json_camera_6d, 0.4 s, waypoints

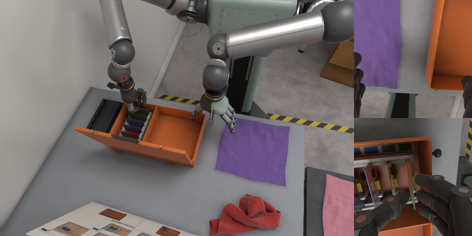R -166 -55 1022, 12 44 89, 27 -88 40, 8, tips 0 -14 145, 23 12 146, 0 12 147, -23 12 147. L 131 9 875, 9 55 83, -95 -19 23, 126, tips 0 76 145, 23 -74 147, 0 -74 147, -23 -74 147. Base. Camera 896, -9 -55 -83
{"right": {"position": [-0.166, -0.055, 1.022], "rotation": [-0.956, -0.187, 0.225, 0.265, -0.879, 0.396], "gripper": 0.008, "thumb": [0.000, -0.014, 0.145], "index": [0.023, 0.012, 0.146], "middle": [0.000, 0.012, 0.147], "ring": [-0.023, 0.012, 0.147]}, "left": {"position": [0.131, 0.009, 0.875], "rotation": [-0.288, 0.812, -0.507, -0.953, -0.194, 0.231], "gripper": 0.126, "thumb": [0.000, 0.076, 0.145], "index": [0.023, -0.074, 0.147], "middle": [0.000, -0.074, 0.147], "ring": [-0.023, -0.074, 0.147]}, "base": [0.000, 0.000, 0.000]}

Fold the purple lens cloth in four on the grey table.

{"right": {"position": [-0.171, -0.059, 1.002], "rotation": [-0.958, -0.184, 0.218, 0.271, -0.829, 0.490], "gripper": 0.008, "thumb": [0.000, -0.013, 0.145], "index": [0.023, 0.013, 0.147], "middle": [0.000, 0.013, 0.147], "ring": [-0.023, 0.012, 0.147]}, "left": {"position": [0.131, 0.008, 0.875], "rotation": [-0.288, 0.812, -0.507, -0.953, -0.194, 0.231], "gripper": 0.126, "thumb": [0.000, 0.076, 0.145], "index": [0.023, -0.074, 0.147], "middle": [0.000, -0.074, 0.147], "ring": [-0.023, -0.074, 0.147]}, "base": [0.000, 0.000, 0.000]}
